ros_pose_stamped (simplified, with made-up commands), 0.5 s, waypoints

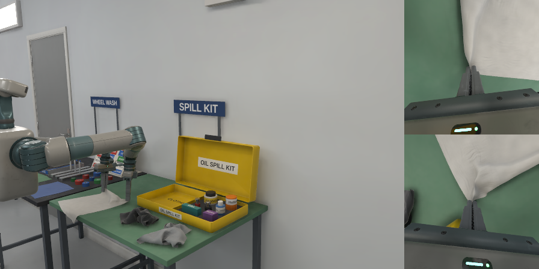R 627 -59 30, -12 0 -99, 70 71 -8, 2. L 628 191 30, -13 0 -99, -99 0 13, 3. Base. Camera -453 -1617 697, 73 66 -16, 67 -74 -1
right_pose: {position: {x: 0.6271, y: -0.0593, z: 0.0304}, orientation: {x: -0.382, y: -0.922, z: 0.022, w: 0.056}}
right_gripper: {position: 0.0021}
left_pose: {position: {x: 0.6276, y: 0.1912, z: 0.0302}, orientation: {x: 0.706, y: -0.705, z: -0.044, w: 0.044}}
left_gripper: {position: 0.0027}
base: {forward: 0.0000, left: 0.0000, turn_left: 0.000}

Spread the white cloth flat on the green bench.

right_pose: {position: {x: 0.6713, y: -0.0593, z: 0.0169}, orientation: {x: -0.383, y: -0.924, z: 0.001, w: 0.002}}
right_gripper: {position: 0.0000}
left_pose: {position: {x: 0.6712, y: 0.1912, z: 0.0161}, orientation: {x: 0.708, y: -0.707, z: -0.004, w: 0.002}}
left_gripper: {position: 0.0033}
base: {forward: -0.0001, left: 0.0001, turn_left: 0.000}
